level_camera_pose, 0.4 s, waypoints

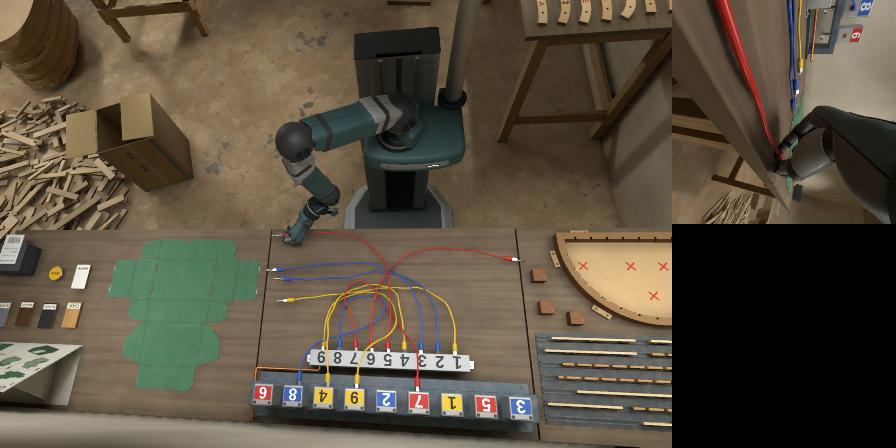R -369 1378 528, -74 66 15, -27 -9 -96, 5, tips 11 33 125, 15 63 126, 6 44 74. Base. Camera 1388, -13 92 37, 99 14 0
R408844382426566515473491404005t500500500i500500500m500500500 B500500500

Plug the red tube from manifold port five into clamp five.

R408845382428567516473494404000t504508499i501491498
